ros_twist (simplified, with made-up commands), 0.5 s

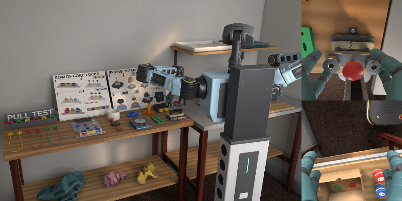R 259 -397 968, 0 0 -100, 0 100 0, 112, tips 19 -66 131, 19 66 131, -19 66 131, -19 -66 131. L 457 157 880, 0 0 -100, 20 -98 0, 79, tips 22 38 131, 19 -58 131, -19 -44 131, -19 57 131. Base. Camera -1243 782 1540, 91 -24 -33, -25 -97 1

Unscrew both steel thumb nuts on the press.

right_twist: {linear: {x: -0.001, y: -0.001, z: 0.000}, angular: {x: 0.00, y: 0.00, z: 0.00}}
right_gripper: {position: 0.112}
right_thumb: {thumb_x: 0.000, thumb_y: 0.000, thumb_z: 0.000}
right_index: {index_x: 0.000, index_y: 0.000, index_z: 0.000}
right_middle: {middle_x: 0.000, middle_y: 0.000, middle_z: 0.000}
right_ring: {ring_x: 0.000, ring_y: 0.000, ring_z: 0.000}
left_twist: {linear: {x: 0.001, y: -0.001, z: 0.035}, angular: {x: 0.00, y: 0.00, z: -1.45}}
left_gripper: {position: 0.076}
left_thumb: {thumb_x: 0.002, thumb_y: -0.006, thumb_z: 0.000}
left_index: {index_x: 0.000, index_y: 0.000, index_z: 0.000}
left_middle: {middle_x: -0.007, middle_y: -0.006, middle_z: 0.001}
left_ring: {ring_x: 0.000, ring_y: 0.000, ring_z: 0.000}
cmd_vel: {linear: {x: 0.000, y: 0.000}, angular: {z: 0.000}}
